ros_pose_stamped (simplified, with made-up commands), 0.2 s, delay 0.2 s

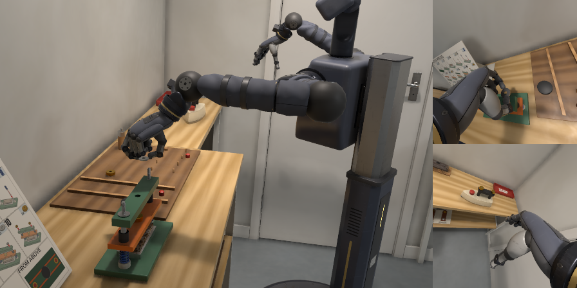R 538 -325 279, 0 0 -100, 100 1 0, 96, tips 15 -12 123, 21 106 124, 4 106 125, -13 107 122, -28 104 102. L 220 674 187, 6 -4 -100, -54 -84 0, 10, tips 18 -29 107, 18 -63 108, 6 -45 64, -10 -43 57, -22 -41 53. Base. Camera -587 1397 621, 59 -74 -33, -77 -64 6
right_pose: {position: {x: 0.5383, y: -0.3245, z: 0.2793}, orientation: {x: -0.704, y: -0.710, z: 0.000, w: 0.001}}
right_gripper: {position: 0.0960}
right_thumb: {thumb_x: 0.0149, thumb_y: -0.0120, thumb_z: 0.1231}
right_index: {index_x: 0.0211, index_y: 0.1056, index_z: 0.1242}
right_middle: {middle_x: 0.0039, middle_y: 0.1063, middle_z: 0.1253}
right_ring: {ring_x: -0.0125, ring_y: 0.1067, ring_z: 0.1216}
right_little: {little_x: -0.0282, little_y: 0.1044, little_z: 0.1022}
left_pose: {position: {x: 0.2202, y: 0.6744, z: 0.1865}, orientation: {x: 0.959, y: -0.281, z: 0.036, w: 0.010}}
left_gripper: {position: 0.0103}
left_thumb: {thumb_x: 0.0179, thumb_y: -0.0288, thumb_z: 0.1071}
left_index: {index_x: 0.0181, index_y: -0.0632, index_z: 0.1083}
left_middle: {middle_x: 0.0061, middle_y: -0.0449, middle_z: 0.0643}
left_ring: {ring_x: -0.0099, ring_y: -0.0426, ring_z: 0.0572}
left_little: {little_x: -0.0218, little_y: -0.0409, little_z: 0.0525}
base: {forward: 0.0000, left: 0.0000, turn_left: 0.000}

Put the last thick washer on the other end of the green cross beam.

right_pose: {position: {x: 0.5389, y: -0.3243, z: 0.2792}, orientation: {x: -0.704, y: -0.710, z: 0.000, w: 0.001}}
left_pose: {position: {x: 0.1965, y: 0.6772, z: 0.1785}, orientation: {x: 0.956, y: -0.292, z: 0.038, w: 0.014}}
left_gripper: {position: 0.0000}
left_thumb: {thumb_x: 0.0181, thumb_y: -0.0323, thumb_z: 0.1055}
left_index: {index_x: 0.0188, index_y: -0.0584, index_z: 0.1063}
left_middle: {middle_x: 0.0061, middle_y: -0.0450, middle_z: 0.0643}
left_ring: {ring_x: -0.0099, ring_y: -0.0428, ring_z: 0.0571}
left_little: {little_x: -0.0211, little_y: -0.0401, little_z: 0.0532}
